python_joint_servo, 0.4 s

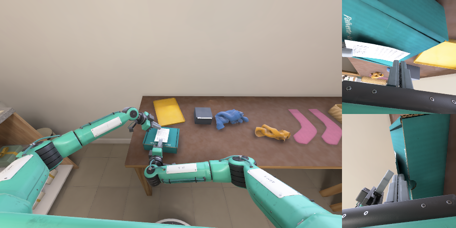R joints 46 4 -101 87 -32 -92 14, 562 92 87, 98 -3 -20, -20 1 -98, 0. L joints 50 37 -67 83 90 -49 -45, 662 114 103, 20 -67 -72, 96 28 0, 3. Torso joints 748. Base. Head 3 44. Camera 137 7 742, 71 4 -70, 6 -100 0
right.servo_j([0.805, 0.075, -1.762, 1.519, -0.561, -1.598, 0.239])
right.gripper.move(0.000)
left.servo_j([0.881, 0.653, -1.161, 1.454, 1.565, -0.850, -0.792])
left.gripper.move(0.003)
torso.move(0.748)
base.move(0.000, 0.000, 0.000)
head.move(0.058, 0.776)

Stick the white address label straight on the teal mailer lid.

right.servo_j([0.803, 0.073, -1.763, 1.513, -0.561, -1.595, 0.241])
left.servo_j([0.863, 0.606, -1.173, 1.421, 1.532, -0.821, -0.784])
left.gripper.move(0.006)
